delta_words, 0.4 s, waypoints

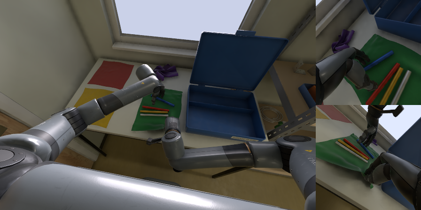R 55 643 286, 2 99 17, 14 -17 97, 0, tips 15 42 123, 24 49 124, 6 50 126, -13 47 121. L -2 639 476, -6 96 -29, -48 -28 -83, 70, tips 17 -3 124, 28 -90 125, 6 -91 125, -16 -90 121. Base. Head 10 56. Camera 1476, 0 83 56, 100 0 0

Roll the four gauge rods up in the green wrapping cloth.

R right 0t505526488i499483492m500490495r500500500 L down 5 near 9 tipleft 1 open 1t500500500i500500500m500500500r500500500 B500500500
